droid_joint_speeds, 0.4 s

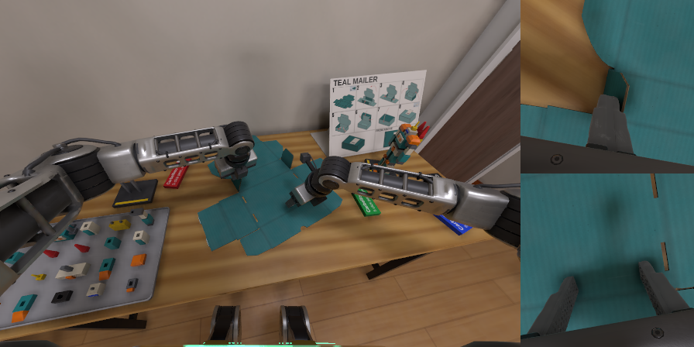R joints 56 44 -82 108 50 -65 35, 442 -126 777, 30 19 -94, 54 -84 0, 69. L joints 69 21 -85 90 51 -91 98, 499 86 827, 29 17 -94, 49 -87 -1, 0. Torso joints 390. Base. Head 0 48. Camera 117 0 1262, 67 0 -74, 0 -100 0

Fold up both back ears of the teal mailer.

[0.00, 0.00, 0.00, 0.00, 0.00, 0.00, 0.00, 0.37, -0.13, -0.24, -0.06, -0.40, -0.13, 0.20, -0.06, 1.00, 0.000, 0.000, 0.000, 0.000, 0.00, 0.00]
